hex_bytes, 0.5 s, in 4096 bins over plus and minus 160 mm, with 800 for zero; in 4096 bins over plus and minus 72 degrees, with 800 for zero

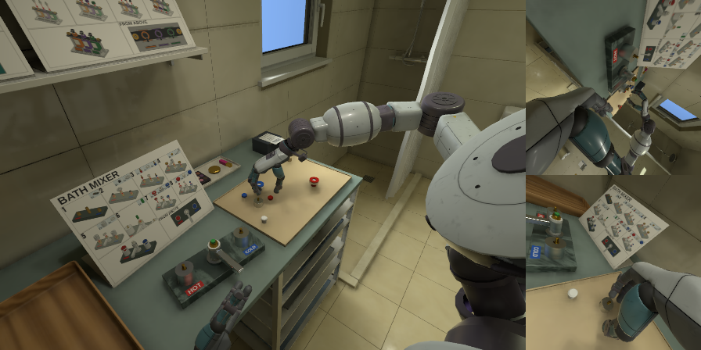R 8 618 818, 0 100 0, -100 0 2, 47, tips 21 25 153, 33 92 154, 9 92 154. L -59 532 334, 51 -52 68, 4 -78 -63, 119, tips 21 14 152, 30 -130 154, 6 -130 154. Base. Camera 1504, -1 56 83, 100 1 0

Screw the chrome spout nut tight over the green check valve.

80589C85C8008008009B0800800800800800800800800800800800800800800800000800800800800800800800800800800800800
